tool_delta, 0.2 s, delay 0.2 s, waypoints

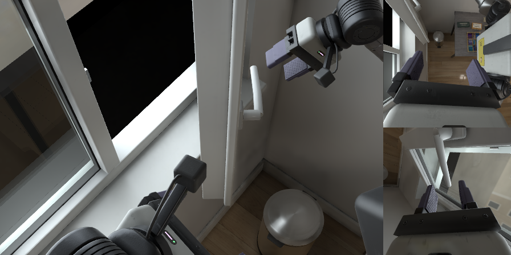R 149 699 578, -71 71 0, -71 -71 1, 47. L -11 515 172, 51 72 48, 66 3 -75, 94. Camera 2167, -4 85 53, 100 4 0

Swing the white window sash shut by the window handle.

R502499561500499501456 L500500500
